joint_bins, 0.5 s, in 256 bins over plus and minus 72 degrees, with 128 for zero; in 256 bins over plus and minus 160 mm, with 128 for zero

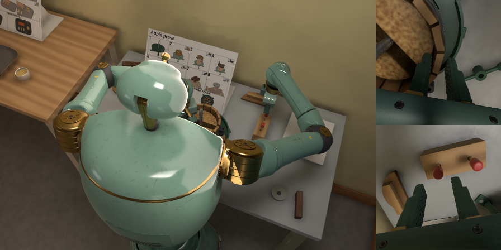R joints 62 52 -59 92 106 -113 -8, 503 -332 903, 1 0 -100, -98 19 -1, 36. L joints 78 13 -87 115 113 -118 -10, 331 -7 936, 0 -1 -100, -49 87 -1, 20. Torso joints 338. Base. Camera -357 -201 2015, 53 13 -84, 21 -98 -2

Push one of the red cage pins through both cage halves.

120 125 129 122 117 139 119 82 146 146 133 142 148 129 144 47 128 128 128 128
